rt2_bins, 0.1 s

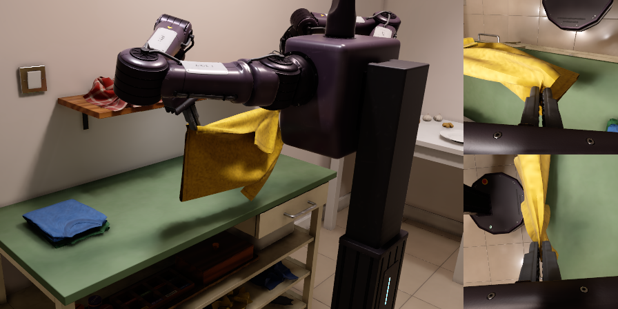R 370 -200 1137, 0 26 -97, 100 0 0, 4. L 370 182 1137, -1 -43 -90, 0 90 -43, 4. Base. Camera -550 1043 1492, 63 -70 -33, -73 -68 4

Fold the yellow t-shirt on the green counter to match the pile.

0 133 128 126 127 128 128 253 133 128 126 129 127 129 249 128 128 128
